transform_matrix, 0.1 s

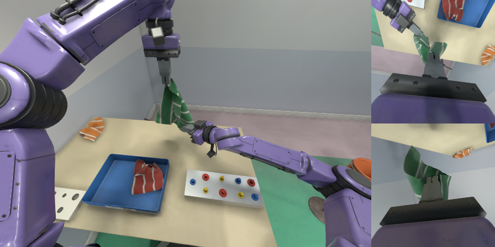R 518 25 996, 60 70 -39, -77 64 -1, 2. L 527 90 1216, 0 -1 -100, 5 100 -1, 2. Base. Head 3 44. Camera 132 4 1396, 72 4 -70, 5 -100 0
right matrix: -0.244 -0.766 0.595 0.518 -0.310 0.643 0.700 0.025 -0.919 -0.014 -0.394 0.996; gripper: 0.002
left matrix: -0.999 0.045 -0.002 0.527 0.045 0.999 -0.009 0.090 0.001 -0.009 -1.000 1.216; gripper: 0.002
base: 0.000 0.000 0.000
head: 0.053 0.769

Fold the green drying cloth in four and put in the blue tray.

right matrix: -0.295 -0.804 0.516 0.514 -0.416 0.594 0.689 -0.014 -0.860 -0.011 -0.510 1.010; gripper: 0.000
left matrix: -0.999 0.047 -0.001 0.524 0.047 0.999 -0.009 0.084 0.001 -0.009 -1.000 1.217; gripper: 0.000
